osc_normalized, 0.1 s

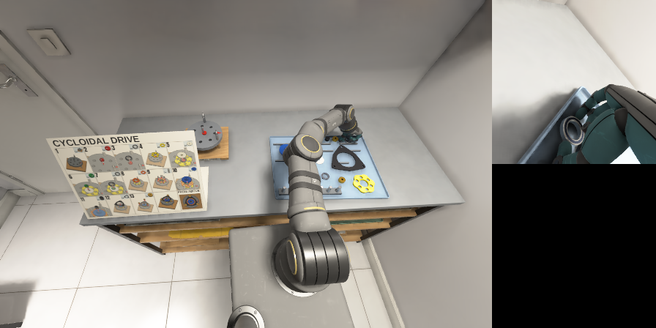R 538 -372 2, 0 0 -100, -2 -100 0, 21, tips 13 16 91, 14 62 91, 6 36 62. Base. Head -6 57. Camera 10 151 690, 55 -6 -83, -10 -99 0

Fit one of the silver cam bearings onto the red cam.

[0.000, 0.000, 0.000, 0.000, 0.000, 0.000, 0.59, 0.003, 0.016, -0.001, 0.004, -0.013, 0.003, 0.000, 0.000, 0.000, 0.000, 0.000, 0.000, 0.000, 0.000]
